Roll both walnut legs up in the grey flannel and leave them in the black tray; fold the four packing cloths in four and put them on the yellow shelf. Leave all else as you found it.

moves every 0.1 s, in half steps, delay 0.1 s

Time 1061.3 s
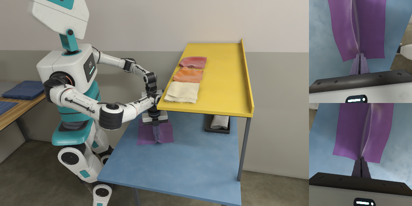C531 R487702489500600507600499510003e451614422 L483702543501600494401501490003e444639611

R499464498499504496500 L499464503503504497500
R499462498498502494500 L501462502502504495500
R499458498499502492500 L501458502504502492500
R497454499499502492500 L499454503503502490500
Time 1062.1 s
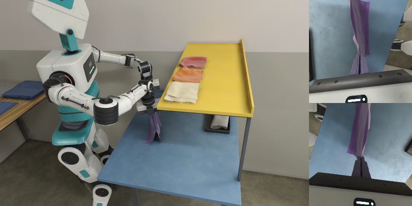C531 R486684489511599505599488505003e449605417 L483684543511599497401511494003e447632613

R495470498498508488500 L504470499500508489500
R494476496497514486500 L509474497502512487500
R495478493497518486500 L518478492501516485500
R494480489495520485500 L528482488500520483500
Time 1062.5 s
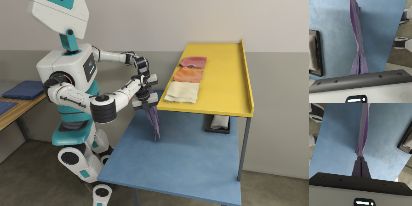C531 R485677488521598503598479500003e448602415 L484677543520598497402520499003e448629614

R492482488495522485500 L537484485500522483500
R493486486495522485500 L541484479500520483500
R494488483497522484500 L541486477500520483500
R495492485497522484500 L541490479500520483500
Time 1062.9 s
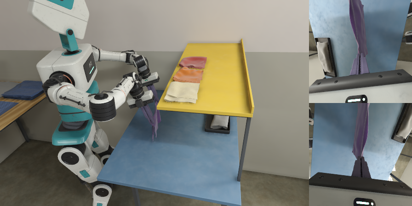C531 R484673486530595497594469487003e447600415 L490673540529595494405530512003e449627614

R497494486495520487500 L539494478498520484500
R500498487494518489500 L537498479497518486500
R502500487494518489500 L536500477496518489500
R502500487494518489500 L536500477494518489500
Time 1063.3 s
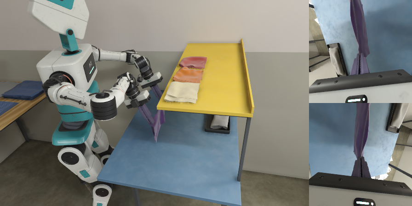C531 R483671483540591488586458473003e449600417 L500671535540591488413542527003e450626613

R504500486494518489500 L536500477494516489500
R505502485495518491500 L536500475494516489500
R507504485495516491500 L537502472494518489500
R507504485495516491500e510496516 L539504472494518489500
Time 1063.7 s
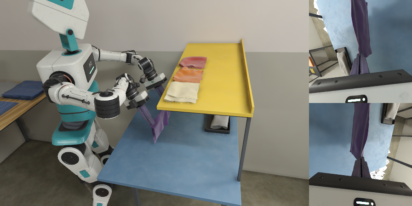C531 R484671480545587478578450463003e451601420 L508671529544587479421549536003e450626612

R510504486494518489500e512500517 L539504472494516489500
R512506485495518491500e510506518 L537506472494516489500
R512508485495516491500 L535508473496514489500
R512508487495514491500 L531510474497514491500
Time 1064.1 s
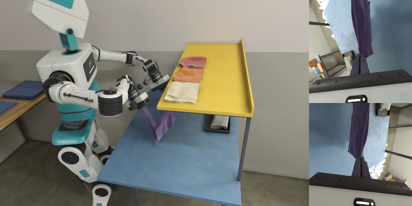C531 R486672477548582470569443456003e453601424 L516672523547583469430556544003e450627609

R509506490496510495500 L525504481495510493500
R504506494499506496500 L515506488497506497500
R503504497499504498500 L508504493499504498500
hold
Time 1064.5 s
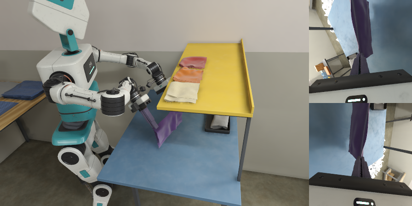C531 R489674475549579464563439452003e454603426 L521674518548580464436560547003e451629607

hold
hold
hold
hold
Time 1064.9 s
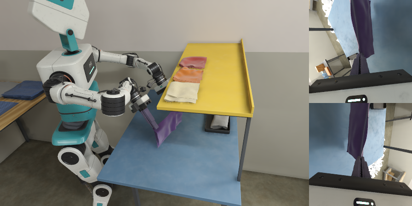C531 R489674474549579463563439452003e454603426 L522674518548580463437561548003e451629607

hold
hold
hold
hold
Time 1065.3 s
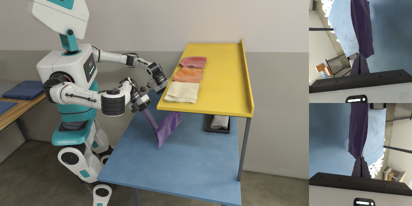C531 R489674474549579463563439452003e454603426 L522674518548580463437561548003e451629607

hold
hold
hold
hold
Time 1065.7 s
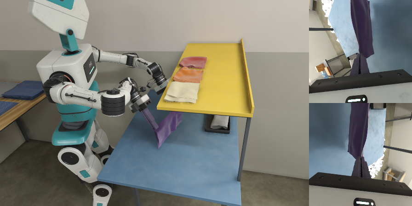C531 R489674474549579463563439452003e454603426 L522674518548580463437561548003e451629607

R498506501 L498506501499500498500
R496512501 L499512503
R495518504 L496518506
R490520508 L492518507
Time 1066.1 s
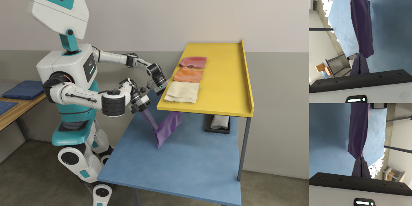C531 R488676475549579463563439452003e454604426 L521676518549579463437561548003e450630607

R481518513501500502500 L482518515501500502500
R472514518502500506500 L474516522504500505500
R466514525505500507500 L467514526504500505500
R463516528504500505500 L463514528504500505500
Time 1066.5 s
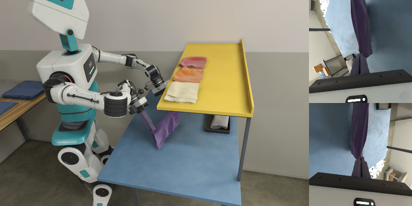C531 R485679477547580464564440451003e456607429 L518679521548580464436560548003e449632610

R461516528504500505500e512498528 L463516528505500507500
R461518528505500507500e512488530 L464520530506500506500
R463520528505500507500e511498530 L464522530506500506500
R464524525505502507500e508512523 L465524527504500505500
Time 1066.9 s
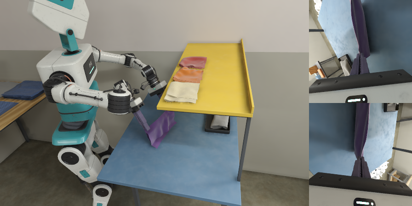C531 R476683484544584467567445449003e458607434 L509683528544584467433555550003e445632616

R466530525 L466528525504500505500
R468532524503500503500 L468532524
R470534523503500503500 L470534523503502503500
R469534521501500504500 L470534523501502504500
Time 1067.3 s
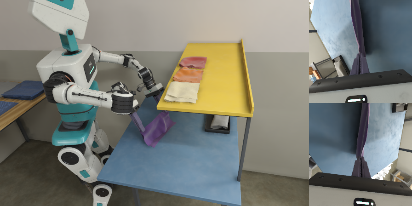C531 R468690490541586469568448448003e459611440 L501690533542585469432552552003e441634621

R471532521501500504500 L472532523501500504500e482504521
R470532523 L472532523e482504521
R469532521 L472532523503500501500
R471530521503500501500 L471530521
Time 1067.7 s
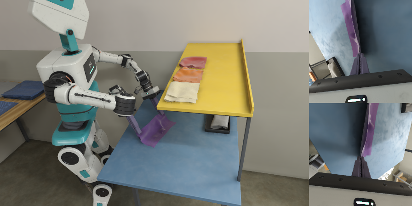C531 R463696494540587470569450448003e460618446 L496696537540587470431550552003e437636626

R475526519 L475526519
R478522516501500502500 L479522518501500502500
R480518515 L482518515
R483516512 L483516512
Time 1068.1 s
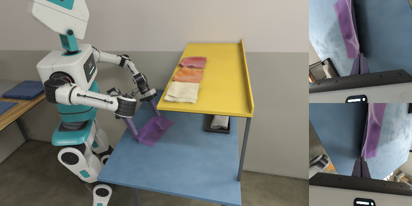C531 R457702499539587470569451447003e460623452 L490702542539587470430549552003e433638630

R486512509 L487512511
R490508508 L491510510
R491506505 L494506506
R494504502 L495504504
